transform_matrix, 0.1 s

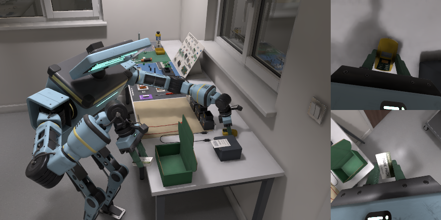R 549 -288 1055, 42 6 -90, 17 -99 1, 35. L 694 439 770, 27 11 -96, 38 -92 0, 50. Base. Camera 973 -936 1746, -39 76 -53, 89 46 1
right matrix: 0.891 0.170 0.422 0.549 0.160 -0.985 0.060 -0.288 0.425 0.014 -0.905 1.055; gripper: 0.035
left matrix: 0.884 0.383 0.269 0.694 0.366 -0.924 0.112 0.439 0.292 -0.001 -0.956 0.770; gripper: 0.050
base: 0.000 0.000 0.000

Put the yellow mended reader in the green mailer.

right matrix: 0.891 0.170 0.422 0.549 0.160 -0.985 0.060 -0.288 0.426 0.014 -0.905 1.055; gripper: 0.032
left matrix: 0.884 0.383 0.270 0.694 0.366 -0.924 0.112 0.438 0.292 0.000 -0.956 0.792; gripper: 0.042
